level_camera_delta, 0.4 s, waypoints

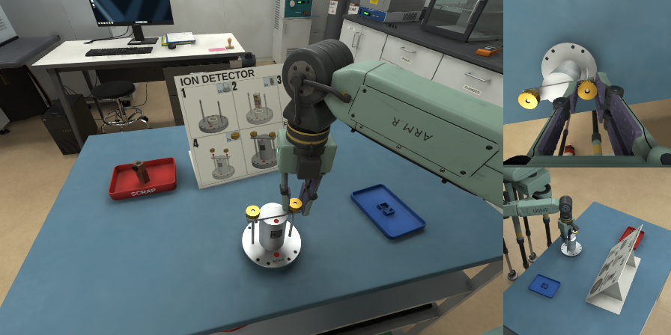R 84 355 321, 0 100 0, 100 0 2, 23. Base. Head -9 40. Camera 489, 0 64 77, 100 0 0

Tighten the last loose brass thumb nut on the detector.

R499500500500599500494 B500500500 E500500
